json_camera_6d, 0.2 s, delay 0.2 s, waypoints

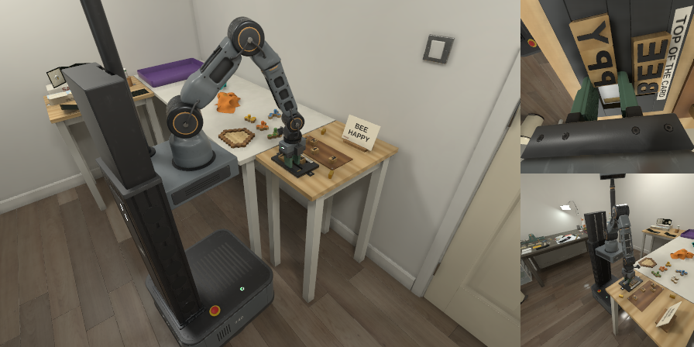R 130 -48 1188, 5 80 60, 81 -38 44, 29. Base. Camera 702, -5 -80 -59
{"arm": {"position": [0.130, -0.048, 1.188], "rotation": [-0.577, -0.462, 0.673, 0.815, -0.379, 0.439], "gripper": 0.029}, "base": [0.000, 0.000, 0.000]}

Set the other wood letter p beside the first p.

{"arm": {"position": [0.130, -0.048, 1.188], "rotation": [-0.586, -0.454, 0.671, 0.809, -0.381, 0.448], "gripper": 0.036}, "base": [0.000, 0.000, 0.000]}
